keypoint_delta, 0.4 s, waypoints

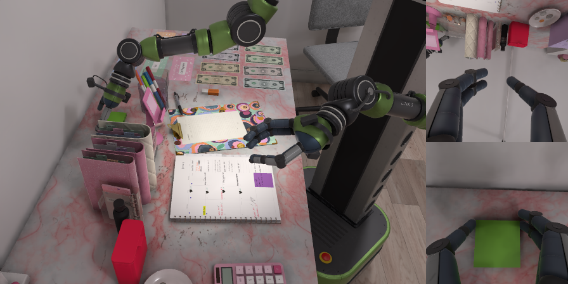R -328 753 897, -49 87 4, -3 -6 100, 72, tips 0 -45 145, 12 44 147, -12 45 147. L 104 519 532, -94 34 -8, 9 0 -100, 33, tips 0 26 145, 12 -24 147, -12 -24 147. Camera 773, 2 69 73, 100 -4 0

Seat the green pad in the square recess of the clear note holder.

R502495500500499518501501481t500505500i500496500m500494500 L500500500500500496499500505t500499500i500500500m500500500
